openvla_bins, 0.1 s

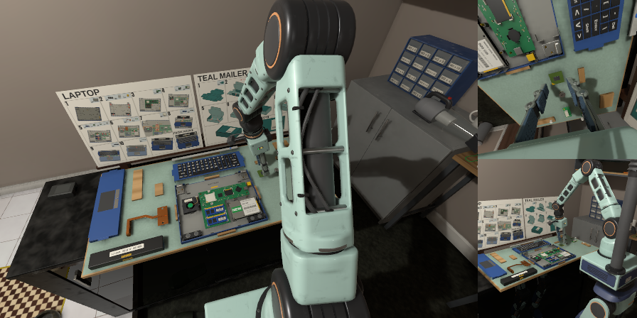R 94 26 830, 25 62 74, -27 -69 67, 47. Base. Camera 686, 0 -69 -72

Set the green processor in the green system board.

128 128 129 128 128 129 86 128 128 128
